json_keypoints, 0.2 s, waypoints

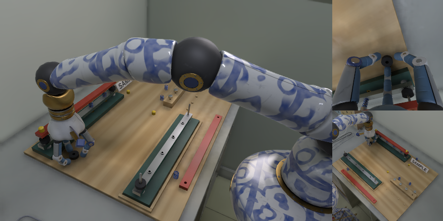R 666 167 28, 0 0 -100, 81 59 0, 36, tips 0 -26 147, 22 13 146, -22 13 146. Base. Camera 246 485 564, 32 -73 -61, -89 -44 6
{"arm": {"points": [666.1, 167.0, 148.5, 643.5, 150.7, 28.5, 688.4, 183.6, 28.5], "thumb": [0.0, -25.8, 146.7], "index": [22.5, 12.6, 146.2], "middle": [-22.4, 13.0, 146.3]}, "base": [0.0, 0.0, 0.000]}

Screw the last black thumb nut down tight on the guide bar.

{"arm": {"points": [666.2, 167.0, 148.7, 647.3, 153.4, 28.7, 684.9, 180.8, 28.7], "thumb": [0.0, -20.8, 146.7], "index": [18.5, 10.6, 146.2], "middle": [-18.4, 11.0, 146.3]}}
